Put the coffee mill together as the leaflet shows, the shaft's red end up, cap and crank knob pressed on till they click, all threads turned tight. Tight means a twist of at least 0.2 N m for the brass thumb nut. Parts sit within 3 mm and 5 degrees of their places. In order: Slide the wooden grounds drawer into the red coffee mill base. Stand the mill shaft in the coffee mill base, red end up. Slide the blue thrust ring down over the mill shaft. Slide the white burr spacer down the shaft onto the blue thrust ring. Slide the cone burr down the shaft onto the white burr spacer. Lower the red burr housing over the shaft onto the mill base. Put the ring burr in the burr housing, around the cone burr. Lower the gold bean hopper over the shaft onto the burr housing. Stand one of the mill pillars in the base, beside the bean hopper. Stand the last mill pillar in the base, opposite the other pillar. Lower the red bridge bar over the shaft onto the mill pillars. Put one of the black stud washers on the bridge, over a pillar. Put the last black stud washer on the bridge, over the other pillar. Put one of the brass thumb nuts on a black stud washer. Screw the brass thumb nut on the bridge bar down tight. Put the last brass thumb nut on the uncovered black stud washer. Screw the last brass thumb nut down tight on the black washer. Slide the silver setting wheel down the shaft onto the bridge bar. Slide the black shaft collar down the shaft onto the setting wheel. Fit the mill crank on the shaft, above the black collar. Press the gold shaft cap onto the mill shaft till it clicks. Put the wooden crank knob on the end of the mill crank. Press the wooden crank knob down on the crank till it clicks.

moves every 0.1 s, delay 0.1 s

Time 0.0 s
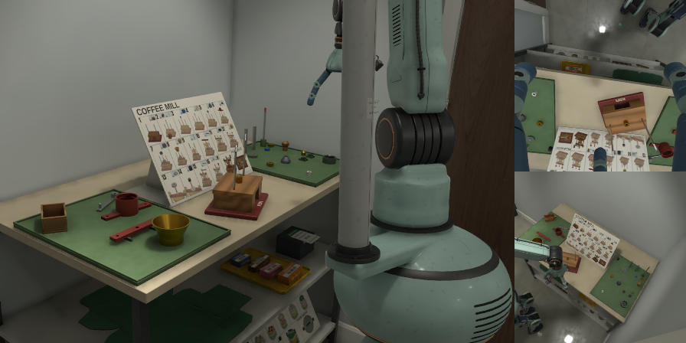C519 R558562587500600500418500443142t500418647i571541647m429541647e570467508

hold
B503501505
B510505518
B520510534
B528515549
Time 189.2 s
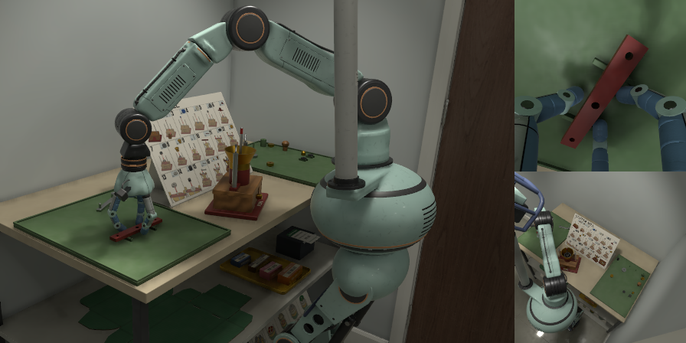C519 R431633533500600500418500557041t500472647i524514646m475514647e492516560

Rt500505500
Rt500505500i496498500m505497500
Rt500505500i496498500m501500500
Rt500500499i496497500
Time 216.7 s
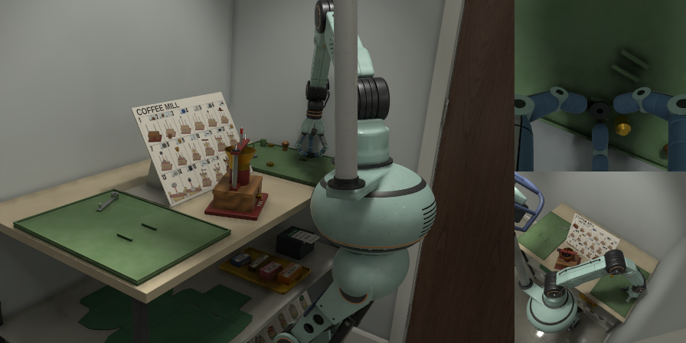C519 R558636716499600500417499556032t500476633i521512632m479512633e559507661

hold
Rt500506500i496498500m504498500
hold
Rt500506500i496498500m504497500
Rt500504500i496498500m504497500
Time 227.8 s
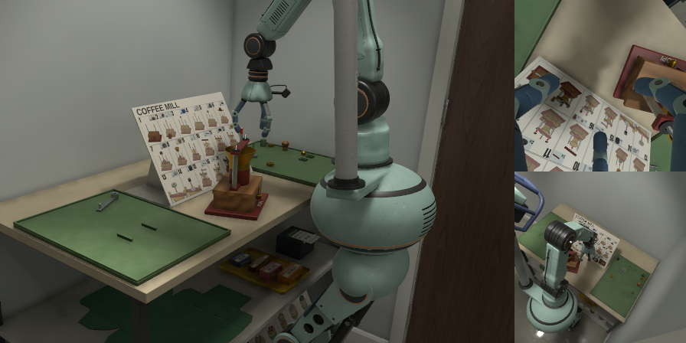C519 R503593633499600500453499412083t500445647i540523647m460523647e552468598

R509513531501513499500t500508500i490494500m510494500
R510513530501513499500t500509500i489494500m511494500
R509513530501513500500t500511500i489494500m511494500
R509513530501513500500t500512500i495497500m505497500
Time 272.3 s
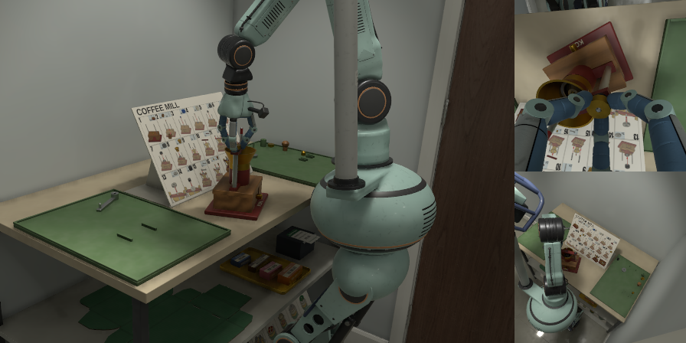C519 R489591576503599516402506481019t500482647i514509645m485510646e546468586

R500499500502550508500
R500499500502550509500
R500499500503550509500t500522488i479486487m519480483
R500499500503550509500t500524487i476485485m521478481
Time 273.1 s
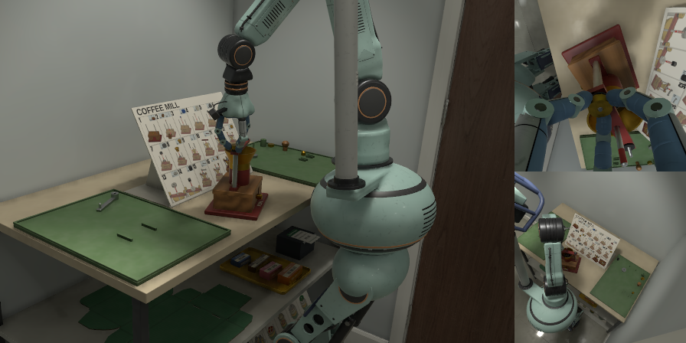C519 R490591576503599516471485595020t500482647i517506646m488512646e546468586

Ri473489484m517473482
R499500499501501500500
hold
Rt501524486i473491484m516471481
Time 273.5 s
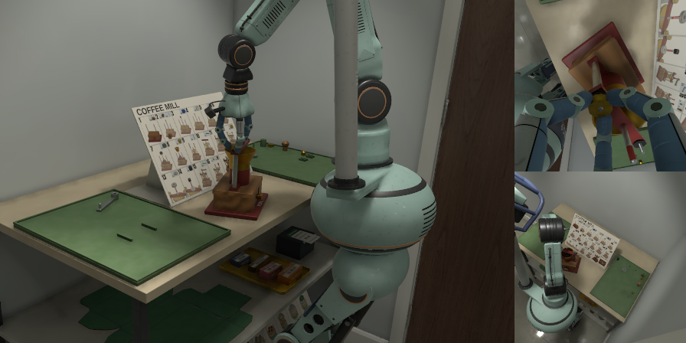C519 R490591576503599516475485596020t500482647i517506646m488513646e546468586

Rt501519490i480492489m516478486
Rt500506497i492497497m505493496
Rt500499500i501500500m499501500
Rt500497500i503501500m497501500
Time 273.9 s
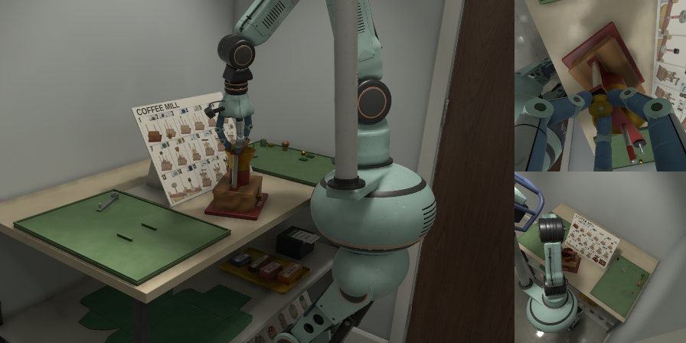C519 R490591576503599516475485596021t500481646i517507647m487514646e546468586

Rt500495500i504502500m496502500
Rt500495500i504504500m494500500
Rm493499500
Rt500499500i501503500m496497500
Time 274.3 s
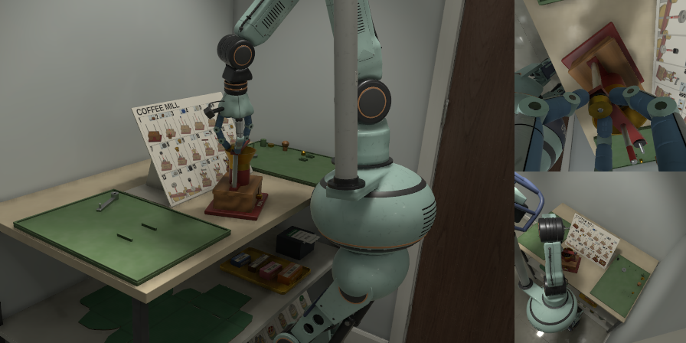C519 R490591576503599517476485596032t500476647i521510647m482515647e546468585

R500499500
R500493499
R500487498
R500486498
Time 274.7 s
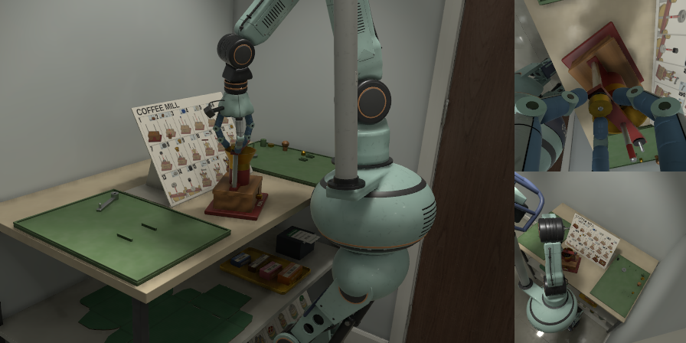C519 R490589575503599517476485596033t500475647i521512647m479513646e548468586

R499488498
R499493499
hold
hold
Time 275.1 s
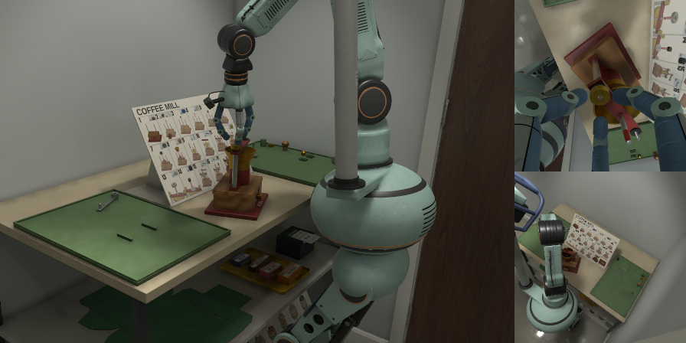C519 R489585575503599517476485596033t500475647i521512647m479513646e550467586

R501492503t500499500i501501500m498500500
R504483508
R510478520500501500500
R516479532500503500500
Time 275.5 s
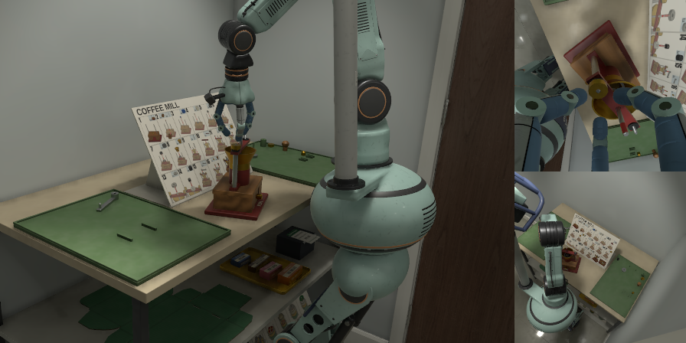C519 R491580577503599516476485596035t500475647i522513647m478512647e557466589

R519484542500505500500
R519490547500506500500
R519495549500507500500
R518499550500508500500
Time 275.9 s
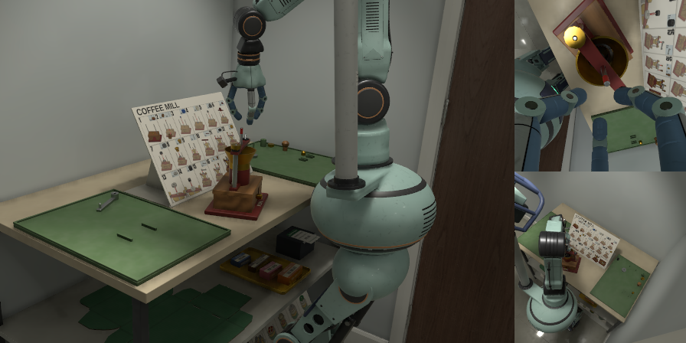C519 R499574596503599515483486598036t500474647i522513647m477513647e570465590

R517502552500508500500
R515503551500508500500
R515505552500508500500
R514507552500508501500
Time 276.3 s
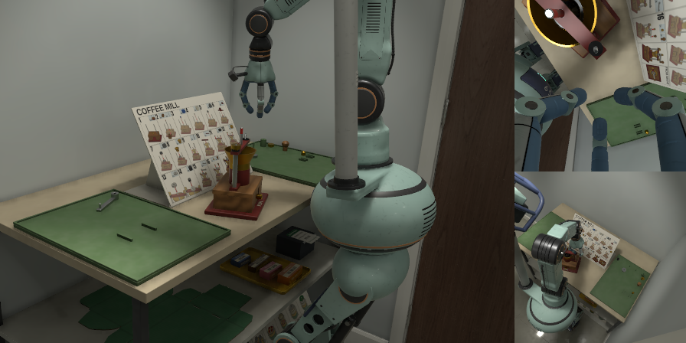C519 R506575618504599512495488599036t500474647i522513647m477513647e571465587

R514508552500509501500
R513509552501509500500
R512511553501508500500
R511512552500508500500
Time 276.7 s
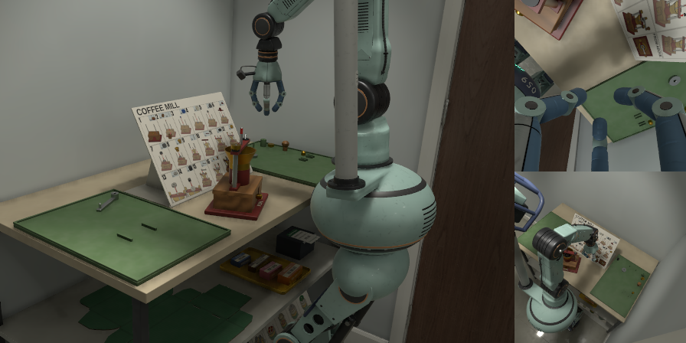C519 R512578641505599510509489599036t500474647i522513647m477513647e562465591

R510512552500508500500
R509513552501508501500
R509515552501509501500
R508515552501509500500
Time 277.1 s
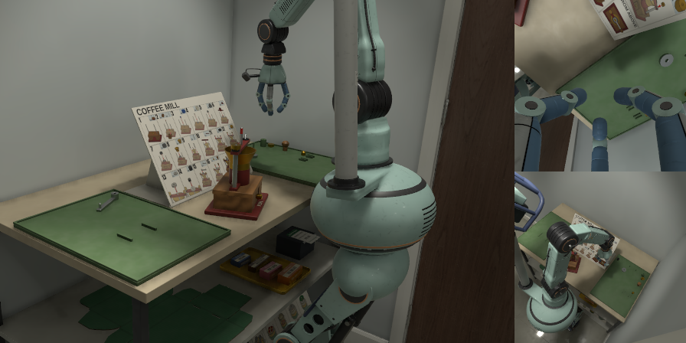C519 R517584666505600508523491597036t500474647i522513647m477513647e553469604

R507516552500508501500
R507517552500508501500
R506518551501508501500
R505519551501508501500
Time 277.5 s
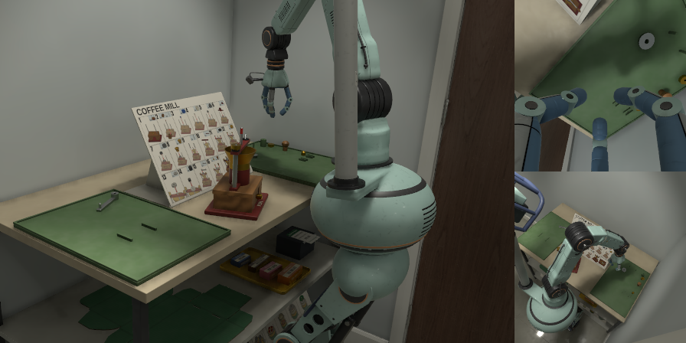C519 R520590686504600507533492594036t500474647i522513647m477513647e547477622

R504520550500508501500
R503521550500509501500
R502521550501509501500
R502522549501508501500
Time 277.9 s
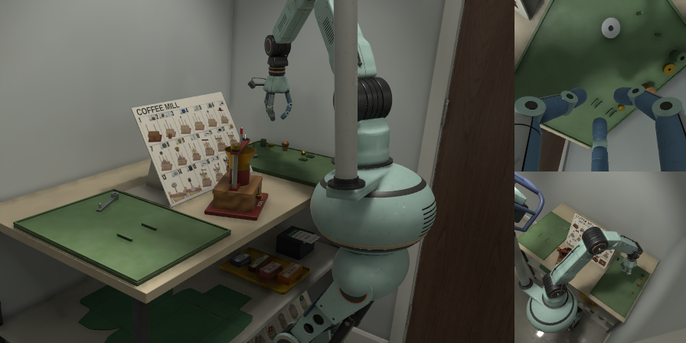C519 R522598708504600505545494589036t500474647i522513647m477513647e544489640

R501524548501508501500
R500526548501507501500
R499528548500506501500
R498529545501505501500
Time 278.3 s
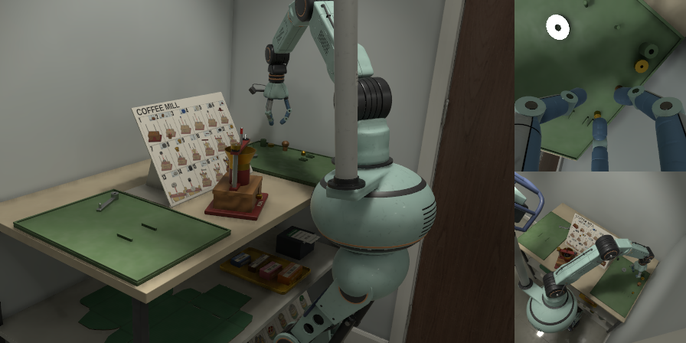C519 R522608729503600504555495583036t500474647i522513647m477513647e543507656

R497530538501503501500
R496527529
R497522518
R498517510
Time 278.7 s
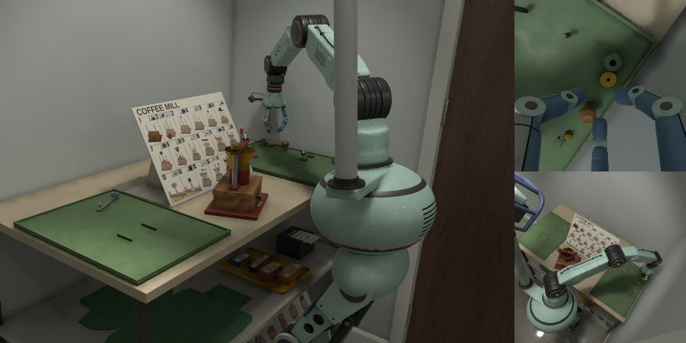C519 R521620744502600504558495581036t500474647i522513647m477513647e542525666

R499509504
hold
hold
R500507500
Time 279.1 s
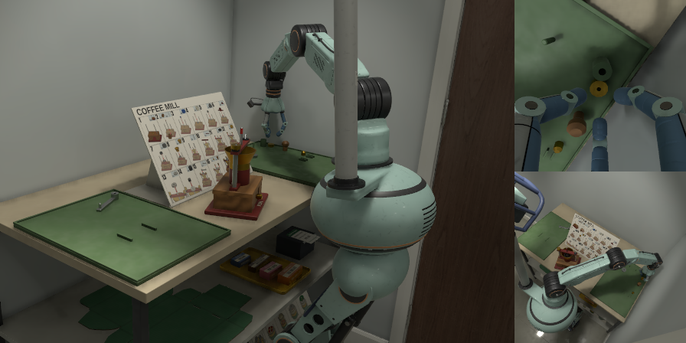C519 R521623746502600505558495581036t500474647i522513647m477513647e542527667

R500515500
R500520500500501499500
R500521500
R500518500
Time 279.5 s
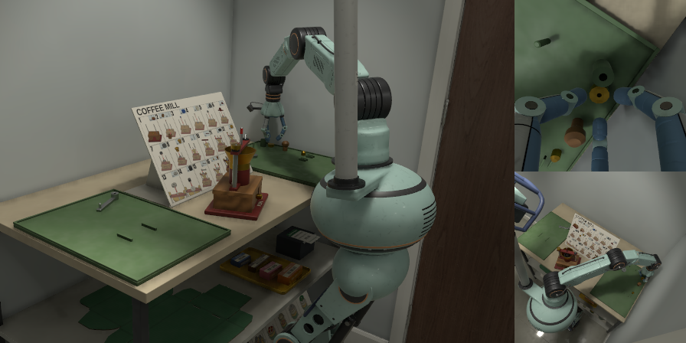C519 R521629746503600505559494581036t500474647i522513647m477513647e541532668

R500513500
R500507499
hold
Rt500499500
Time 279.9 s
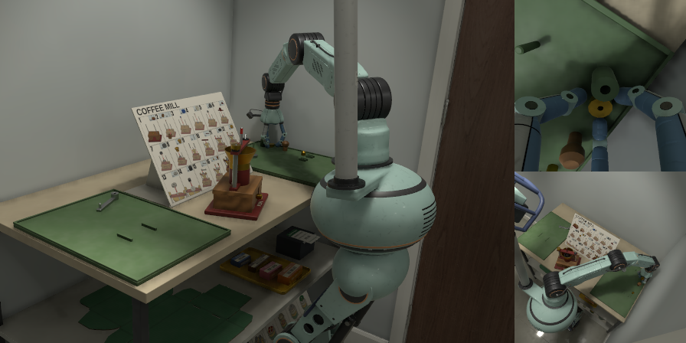C519 R521634746503600505559494581036t500475646i522513647m477513647e541534669

hold
Rt500504500i495497500m504498500
hold
Rm504498500
Rt500504500i495497500m505498500
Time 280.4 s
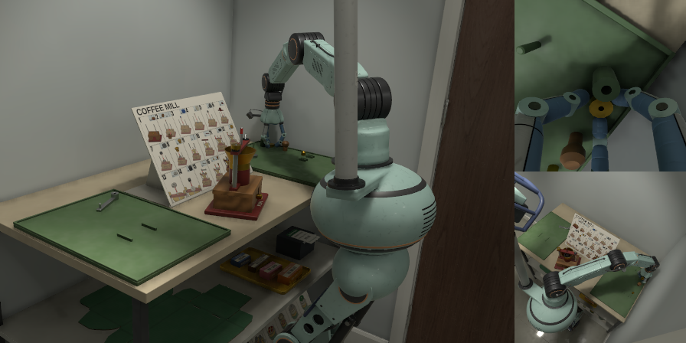C519 R521634746503600505559494581028t500479646i518511647m481511647e541534669

Rt500504500i495497500m504498500
Rt500504500i500500499m504498500
Rt500501500i497498499m502499499
Rt500504498i492496496m507496497
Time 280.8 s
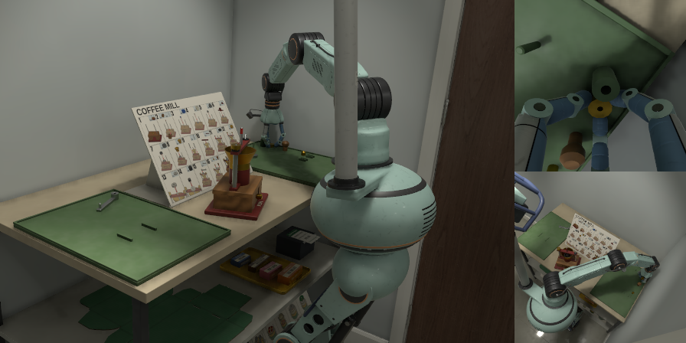C519 R521634746503600505559494581023t500481647i517510647m483510647e541533669

Rt500505497i489494495m509495495
Ri491495496
Rm508496496
hold
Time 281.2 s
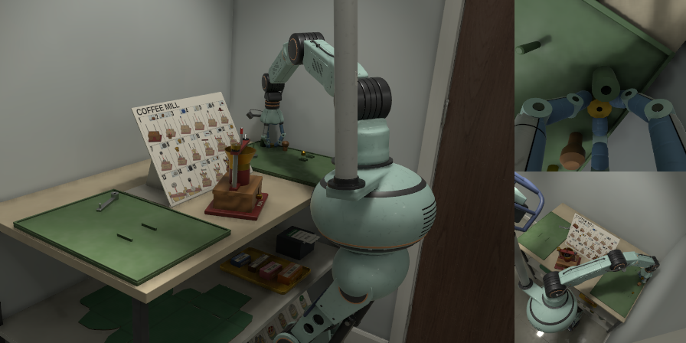C519 R521634746503600505559494581022t500481646i516509647m484509646e541534669

hold
R500490500
R499478499
R496466495500501500500
R491458489500502500500
